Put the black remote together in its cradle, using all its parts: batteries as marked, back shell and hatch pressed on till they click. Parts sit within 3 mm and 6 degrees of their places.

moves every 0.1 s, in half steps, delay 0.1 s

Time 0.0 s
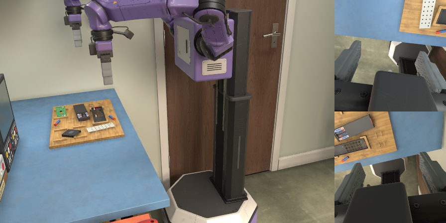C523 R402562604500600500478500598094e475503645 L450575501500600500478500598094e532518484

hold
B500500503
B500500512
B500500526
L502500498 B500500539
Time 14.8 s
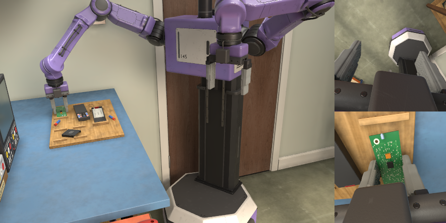C523 R379631574497599510406501465040e428525616 L542575461500600500420500560094e616518501

R510450496498522500500
R519442493498546500500
R530454489498576500500
R538470485498598498500
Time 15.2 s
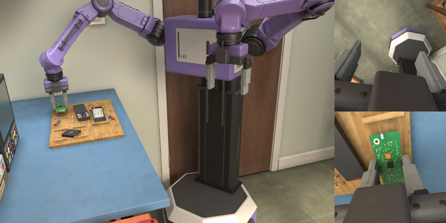C523 R380623574498600509403500476040e430520617 L542575461500600500420500560094e616518501

R542486484496610499500e528472473
R542496484496614501500e528474473
R542500484496614501500
R542502483498614502500
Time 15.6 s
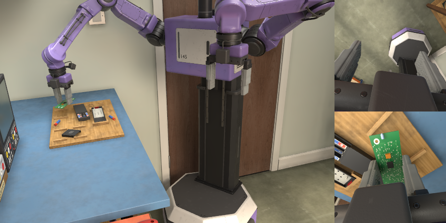C523 R387620571503600507407500537040e435514613 L542575461500600500420500560094e616518501

R542502483498614502500
R540502483498614502500
R540502485498614502500
R540502485498614502500
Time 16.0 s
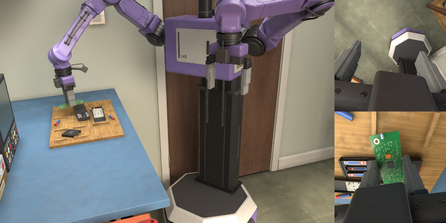C523 R395620568505600503452500588040e442510606 L542575461500600500420500560094e616518501

R540502485498614502500
R538502485501614504500
R540504485501614504500
R540504485503612504500
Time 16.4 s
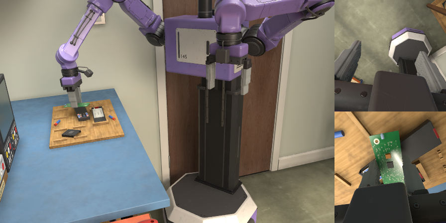C523 R401620565503600499520500598040e450507598 L542575461500600500420500560094e616518501

R540504485502610502500
R536502488502606502500
R530502489502592500500
R525502492502572500500
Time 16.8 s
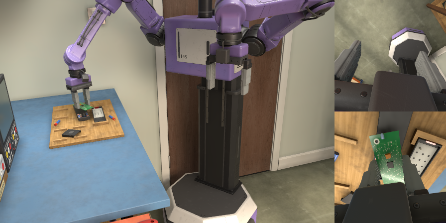C523 R408621563501600499576500564040e460506589 L542575461500600500420500560094e616518501

R517502495502550500500
R511500496500532500500
R506500499500518500500
R504500499500510500500
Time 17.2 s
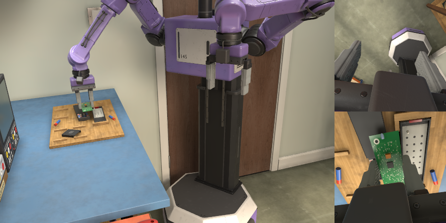C523 R412621562500600500594500533040e466506585 L542575461500600500420500560094e616518501

R502500500
R502500500500504500500
hold
hold
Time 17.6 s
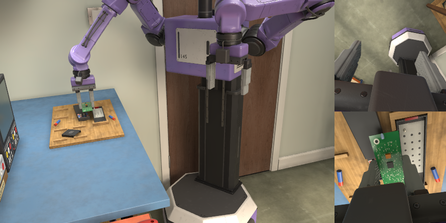C523 R412621561500600500596500528040e466507585 L542575461500600500420500560094e616518501

hold
R513502504
R528504507
R543508513
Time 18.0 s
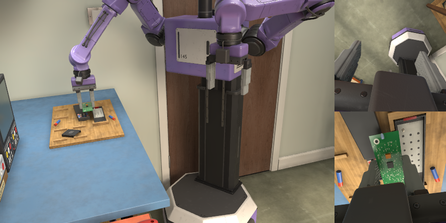C523 R413622562500600500596500528040e467506585 L542575461500600500420500560094e616518501

R547510514
R543512513
R532516511
R519518507
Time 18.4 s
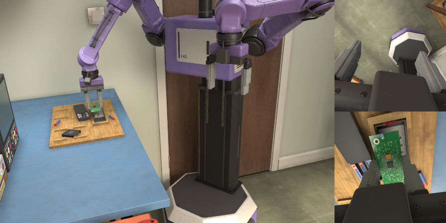C523 R421623564500600500596500528040e470504585 L542575461500600500420500560094e616518501

R509518503
R504516501
R502514500
R500510500
